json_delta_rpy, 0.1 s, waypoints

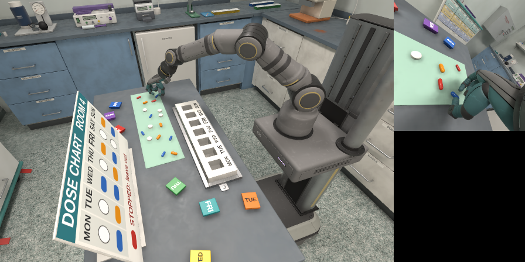R 535 -368 9, 0 0 -100, 81 -58 0, 9, tips 15 24 91, 15 55 91, 5 37 62. Base. Camera 607 486 536, -22 -71 -67, -95 31 -2

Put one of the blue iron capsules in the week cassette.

{"arm": {"position": {"x": 0.1, "y": -0.4, "z": -9.0}, "rotation": {"roll": 0.1, "pitch": -0.3, "yaw": -0.3}, "grip": 0.08, "thumb": {"thumb_x": 0.0, "thumb_y": 1.5, "thumb_z": 0.0}, "index": {"index_x": 0.6, "index_y": -5.1, "index_z": 0.0}, "middle": {"middle_x": 0.0, "middle_y": 0.1, "middle_z": 0.1}}, "base": {"forward": 1.0, "left": -0.5, "turn_left": -0.1}}
